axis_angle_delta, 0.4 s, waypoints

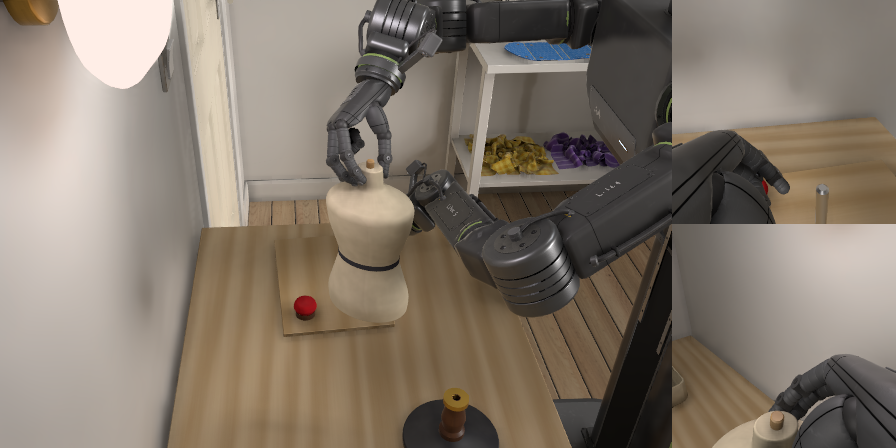R 525 224 426, -23 53 -82, 92 40 0, 22, tips 13 22 104, 20 55 106, 5 58 105, -9 36 47, -18 35 43. L 516 -32 133, 18 -55 -82, -95 -31 0, 23, tips 13 -15 104, 12 -63 105, 6 -37 62, -8 -33 55, -18 -33 50. Base. Camera 594 969 880, -3 -81 -58, -100 4 0

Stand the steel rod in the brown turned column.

right position: 0.0 -0.1 0.1; rotation: 0.99 0.14 0.00 0.1; gripper: 0.7; thumb: 0.1 1.3 -0.4; index: -0.1 -0.8 -0.2; middle: 0.0 -0.5 -0.2; ring: 0.0 0.0 0.0; little: 0.1 0.0 0.1
left position: 0.8 -2.2 -3.5; rotation: 0.67 0.14 0.73 0.7; gripper: 1.4; thumb: 0.0 -0.6 0.0; index: 0.0 0.7 0.0; middle: 0.0 0.0 0.0; ring: 0.0 -0.1 0.0; little: 0.0 0.0 0.0
